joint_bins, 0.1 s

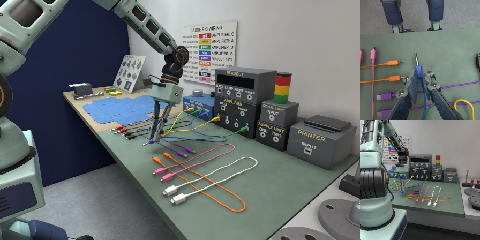R joints -25 42 -23 95 13 71 165, 439 56 57, -41 -8 -91, -21 98 1, 12. Torso joints 304. Base. Camera 131 -537 355, 54 77 -35, 81 -58 -3

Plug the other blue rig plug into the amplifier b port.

126 126 129 125 123 131 123 0 128 128 128 128
